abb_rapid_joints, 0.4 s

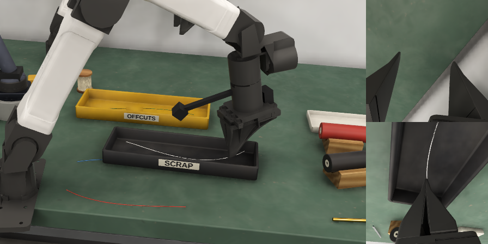R joints 11 29 87 52 92 -5, 455 -229 880, 20 1 -98, -28 96 -5, 0. L joints -1 26 74 81 88 5, 399 293 962, -3 -4 -100, -11 99 -4, 75. Camera 247 -1026 1389, 12 87 -48, 99 -11 5
T_ROB_R: MoveAbsJ [11.5,29.5,87.4,51.7,91.7,-5.0], vmax, fine, tool0;
T_ROB_R: g_MoveTo 0.0;
T_ROB_L: MoveAbsJ [-0.7,26.4,74.4,80.9,87.7,5.4], vmax, fine, tool0;
T_ROB_L: g_MoveTo 75.0;

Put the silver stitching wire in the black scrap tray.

T_ROB_R: MoveAbsJ [11.6,29.9,87.4,51.2,91.8,-4.9], vmax, fine, tool0;
T_ROB_R: g_MoveTo 22.0;
